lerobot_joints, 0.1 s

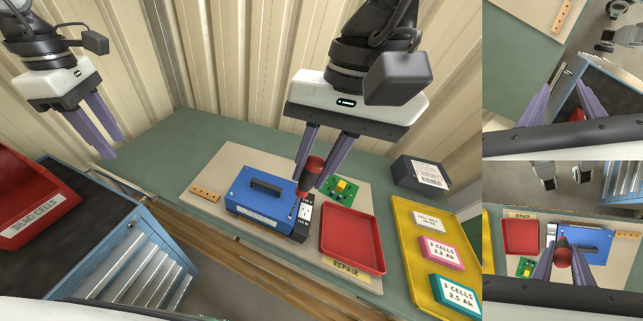R joints 144 25 -117 110 -45 77 88, 353 -85 268, 0 0 -100, 34 94 0, 29. L joints 108 67 -81 106 -76 112 -28, 400 350 257, 1 0 -100, -94 -34 0, 54. Torso joints 376. Base. Head 8 45. Camera 151 11 497, 70 10 -71, 14 -99 0
{"right_j1.pos": 143.5, "right_j2.pos": 24.8, "right_j3.pos": -116.6, "right_j4.pos": 110.0, "right_j5.pos": -44.5, "right_j6.pos": 77.4, "right_j7.pos": 87.8, "right_grip.pos": 22, "left_j1.pos": 107.9, "left_j2.pos": 67.3, "left_j3.pos": -80.8, "left_j4.pos": 105.5, "left_j5.pos": -75.7, "left_j6.pos": 112.1, "left_j7.pos": -28.3, "left_grip.pos": 42, "t1.pos": 376.1, "forward.pos": 0.0, "left.pos": 0.0, "turn_left.pos": 0.0, "pan.pos": 7.9, "tilt.pos": 45.1}

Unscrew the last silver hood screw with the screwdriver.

{"right_j1.pos": 148.0, "right_j2.pos": 22.5, "right_j3.pos": -121.9, "right_j4.pos": 109.9, "right_j5.pos": -40.4, "right_j6.pos": 74.2, "right_j7.pos": 110.6, "right_grip.pos": 0, "left_j1.pos": 107.9, "left_j2.pos": 67.3, "left_j3.pos": -80.8, "left_j4.pos": 105.5, "left_j5.pos": -75.7, "left_j6.pos": 112.1, "left_j7.pos": -28.2, "left_grip.pos": 42, "t1.pos": 376.0, "forward.pos": 0.1, "left.pos": 0.0, "turn_left.pos": 0.0, "pan.pos": 7.9, "tilt.pos": 45.1}
